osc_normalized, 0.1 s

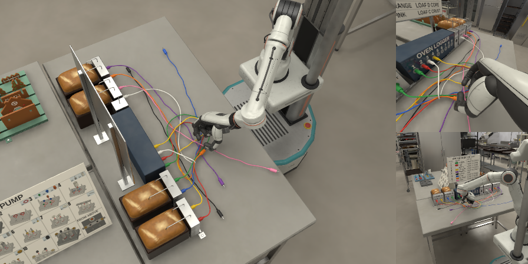R 617 243 56, 43 13 -89, 16 -98 -7, 10, tips 25 44 155, 25 89 157, 9 61 105, -14 57 94, -30 56 85. Base. Camera 1110 931 1583, -29 -42 -86, -86 51 4

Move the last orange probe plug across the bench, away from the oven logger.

[-0.054, 0.036, -0.041, -0.031, 0.001, 0.017, 0.86, 0.000, 0.000, 0.000, 0.000, 0.000, 0.000, 0.000, 0.000, 0.000, 0.000, 0.000, 0.000, 0.000, 0.000, 0.000, 0.000, 0.000, 0.000]
